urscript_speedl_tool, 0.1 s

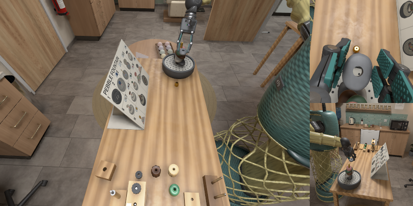R 169 433 755, -15 84 -53, -96 0 28, 45. Base. Camera 1458, 1 78 63, 100 -1 0

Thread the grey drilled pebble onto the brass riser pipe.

speedl(in_tool([-0.131, 0.056, -0.169, -0.11, 0.02, 0.19]), a=5)
rq_move(174)
set_base([0.000, 0.000, 0.00])
